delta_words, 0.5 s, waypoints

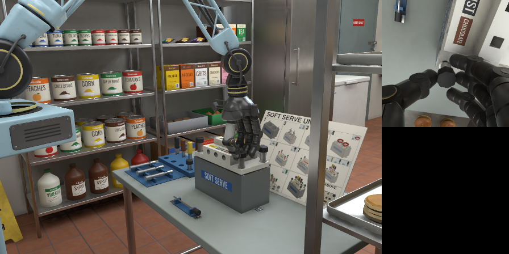R 147 324 1008, 6 100 2, 69 -6 72, 25, tips 0 -24 175, 30 14 176, 0 25 179, -30 13 175. Base. Camera 527, -1 23 97, 100 3 0

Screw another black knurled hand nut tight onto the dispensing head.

R right 2 away 2 tipnear 1 cw 58 close 15t500514495i500499500m500487497r500499500 B500500500
